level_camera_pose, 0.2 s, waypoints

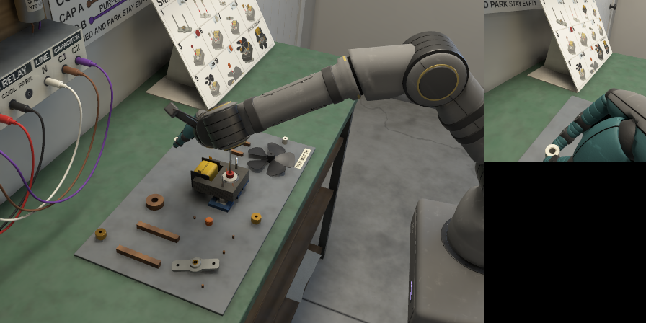R -100 616 816, -62 76 20, 31 0 95, 3, tips 13 27 104, 13 48 106, 6 37 56. Base. Camera 1608, 2 63 77, 100 -3 0
R475654454438576520531500595003t500500500i500500500m500500500 B500500500

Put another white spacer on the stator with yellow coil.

R487650446442577528543500590000t501507499i501494498
